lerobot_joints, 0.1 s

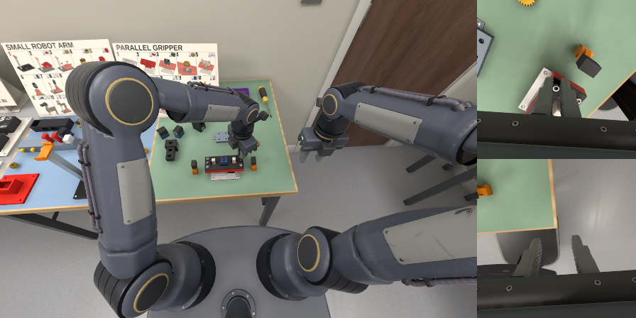R joints 13 1 16 119 -23 63 14, 337 -249 172, 0 0 -100, 0 -100 0, 40. L joints -33 47 3 93 -23 54 -11, 428 -45 80, 0 0 -100, -88 -47 0, 9. Torso joints 431. Base. Head -4 58. Camera 41 -6 670, 53 -4 -85, -7 -100 0
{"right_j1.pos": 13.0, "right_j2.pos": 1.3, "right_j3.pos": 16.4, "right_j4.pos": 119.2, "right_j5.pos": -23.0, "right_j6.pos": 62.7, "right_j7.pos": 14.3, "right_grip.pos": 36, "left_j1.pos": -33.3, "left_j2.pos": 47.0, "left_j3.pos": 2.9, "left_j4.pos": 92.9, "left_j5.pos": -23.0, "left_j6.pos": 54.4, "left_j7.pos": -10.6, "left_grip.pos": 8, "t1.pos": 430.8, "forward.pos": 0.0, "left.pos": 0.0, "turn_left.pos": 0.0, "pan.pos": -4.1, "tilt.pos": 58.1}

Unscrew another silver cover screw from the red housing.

{"right_j1.pos": 13.0, "right_j2.pos": 1.3, "right_j3.pos": 16.4, "right_j4.pos": 119.2, "right_j5.pos": -23.0, "right_j6.pos": 62.7, "right_j7.pos": 14.3, "right_grip.pos": 36, "left_j1.pos": -34.5, "left_j2.pos": 47.1, "left_j3.pos": 1.0, "left_j4.pos": 92.8, "left_j5.pos": -21.4, "left_j6.pos": 54.1, "left_j7.pos": -4.4, "left_grip.pos": 6, "t1.pos": 430.8, "forward.pos": 0.0, "left.pos": 0.0, "turn_left.pos": 0.0, "pan.pos": -4.1, "tilt.pos": 58.1}
